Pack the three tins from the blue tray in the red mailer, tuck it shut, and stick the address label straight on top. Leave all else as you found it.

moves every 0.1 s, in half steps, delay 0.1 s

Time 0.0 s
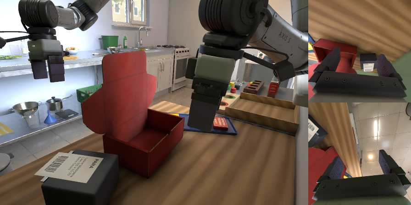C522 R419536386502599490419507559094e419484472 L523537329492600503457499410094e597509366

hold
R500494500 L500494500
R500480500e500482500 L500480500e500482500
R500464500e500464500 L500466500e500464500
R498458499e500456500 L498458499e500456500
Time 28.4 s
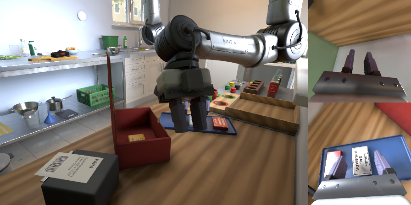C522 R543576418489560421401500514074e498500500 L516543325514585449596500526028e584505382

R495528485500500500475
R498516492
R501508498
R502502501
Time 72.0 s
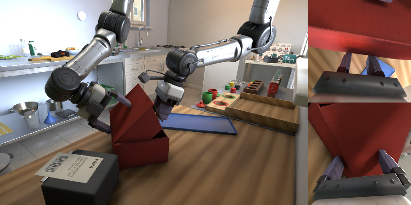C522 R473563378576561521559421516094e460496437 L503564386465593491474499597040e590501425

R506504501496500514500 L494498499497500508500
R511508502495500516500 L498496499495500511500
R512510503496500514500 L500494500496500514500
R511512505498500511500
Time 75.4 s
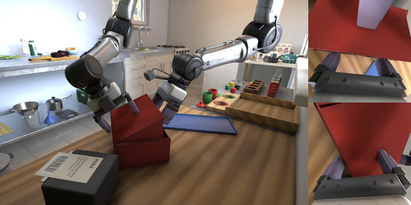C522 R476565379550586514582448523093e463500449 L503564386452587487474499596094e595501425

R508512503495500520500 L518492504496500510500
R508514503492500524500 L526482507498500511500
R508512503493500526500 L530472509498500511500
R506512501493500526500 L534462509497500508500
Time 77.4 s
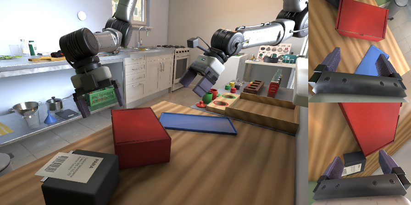C522 R463551366535592481594465507094e461501456 L529541391441579484474500596094e627487431

R428456430477534457500 L543484503e537470504
R427456431478534456500 L543484503e539470501
R427456431480532452500 L543484506e540468499
R430458435482528453500 L541486506e538468500
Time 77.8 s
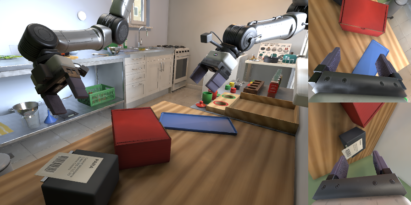C522 R447542351555571455577436493062e457498446 L538538392441579484474500596094e636480432

R443464448485520463500 L533488504e529474499
R461476464491514473500 L522492502e520482498
R482488484497508486500 L511496502e510492499
Le503498499
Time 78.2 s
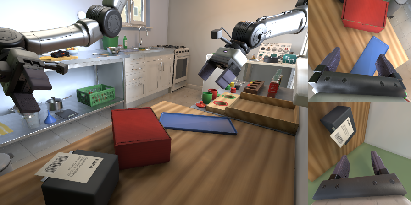C522 R436535341563551441556418490058e452491433 L544535393441579484474500596094e643475432

hold
L500500500
L501502498
R500510500e500508500 L500510500e500510500
R500526500e500524500 L500524500e499524502
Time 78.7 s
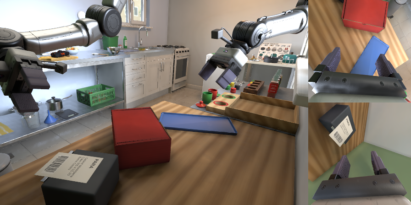C522 R436535341563551441556418490058e452491433 L545536393441579484474500596094e643474432

R500540500e501538498 L500540500e499538502
R500550500e500542496 L500550500e498546499
R500552500e500542496 L500552500e498546496
R500546500e499540497 L500546500e498544499
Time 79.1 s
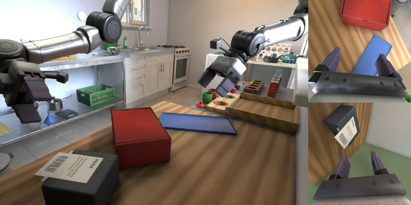C522 R436543341563551441556418490058e452498432 L545544393441579484474500596094e643482432

R500540500e500540500 L500542500e500542500
R500538500e499542502 L500538500e500540500
R500532500e500544504 L500532500e502538501
R500520500e501534506 L502518501e502528504
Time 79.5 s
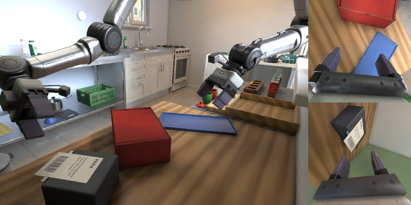C522 R436553341563551441556418490058e452506432 L544553393441579484474500596094e643491431

Le501512503
L500500500
hold
hold
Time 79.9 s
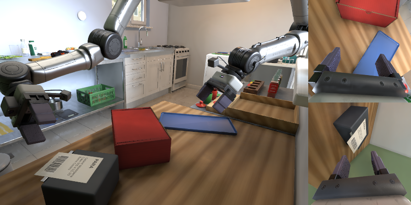C522 R436555341563551441556418490058e452511433 L545555393441579484474500596094e643494432

R502502497
R512514489
R520526479
R530532471
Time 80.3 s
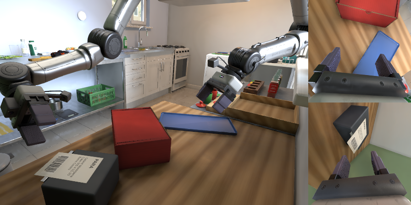C522 R437556340563551441556418490058e452511432 L545556393441579484474500596094e643494432

R532532468
R530526471499502502500
R523520479
R514512490500500500500
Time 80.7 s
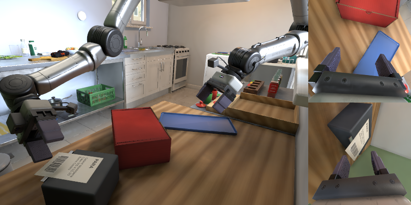C522 R443563333563550441556418490058e455508425 L545556393441579484474500596094e643494432

hold
hold
R499500502500500500460
R500502500500500500460
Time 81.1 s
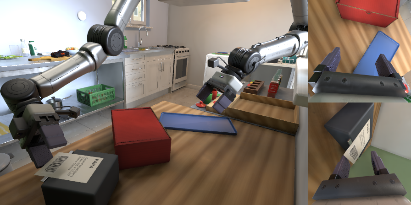C522 R445564332563550441556418490058e455507423 L545556393441579484474500596094e643494432

R500500500500500500460
R500500500500500500460
R500502500500500500460
R500500500500500500466
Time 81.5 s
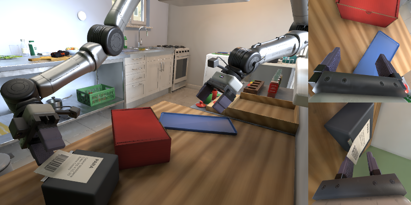C522 R445564332563550441556418490034e455507423 L545556393441579484474500596094e643494432

hold
hold
hold
hold
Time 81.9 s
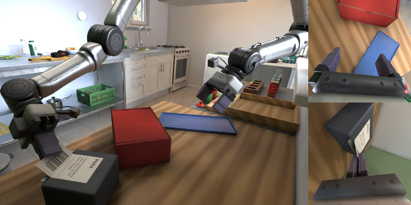C522 R445564332563551441557418490000e455507423 L545556393441579484474500596094e643494432

hold
hold
hold
Re485496505
Re475492510
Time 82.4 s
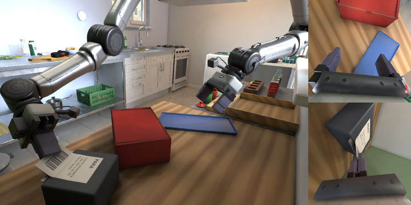C522 R445564332563551441557418490000e455507423 L544556393441579484474500596094e643494432

Re475492510
Re476492509
Re476492509
Re475490506
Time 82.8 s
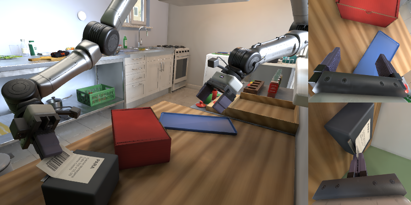C522 R446564332563550441556418490000e450506425 L545556393441579484474500596094e643494432

Re478490505
R499490502
R498474503
R497450508e472506546
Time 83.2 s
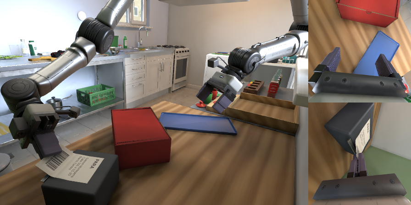C522 R445563332563550441556418490000e446504427 L545556393441579484474500596094e643494432

R501426517
R515428533500510500500
R535446545500524500500
R550464559501536498500
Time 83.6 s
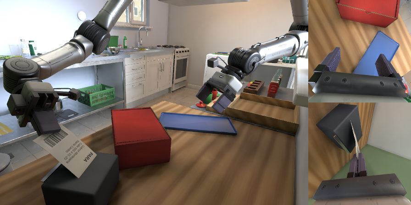C522 R446550335561551439557418488000e439507440 L544556393441579484474500596094e643494432

R556476565499542497500
R558484566498546499500
R561490569498548499500e568540606
R561492569497548498500e610548599
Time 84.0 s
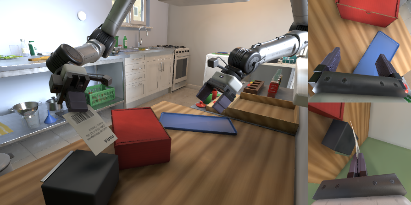C522 R457544349540551424551419472000e442513465 L544556393441579484474500596094e643494432

R560498570498548499500e649548590
R558500569498548499500e677538579
R556502570500548500500e697520570
R556502573500548500500
